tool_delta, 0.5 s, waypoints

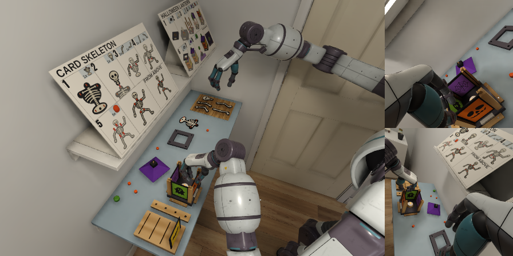R 167 536 871, 1 100 -1, -92 0 -39, 45, tips 21 25 153, 30 90 155, 6 91 154. L 31 780 509, -10 98 -17, 91 2 -41, 13, tips 22 -41 153, 34 -75 155, 9 -75 154. Base. Camera 958, 2 69 73, 100 -3 0

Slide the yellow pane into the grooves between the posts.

R501501500500500500501t500500500m500500500 L314518557497498497501t500500500i500500500m500500500 B500500500
